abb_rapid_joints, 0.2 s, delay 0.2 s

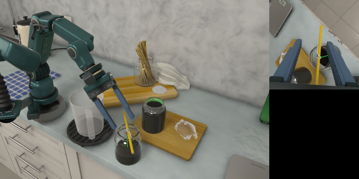R joints 48 20 85 2 36 -129, 268 -346 199, 43 -45 -78, -86 4 -50, 50. Camera 189 -869 657, 18 81 -55, 98 -21 1
MoveAbsJ [47.6,20.0,85.2,1.9,36.3,-129.1], vmax, fine, tool0;
g_MoveTo 49.9;

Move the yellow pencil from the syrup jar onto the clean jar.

Stop;
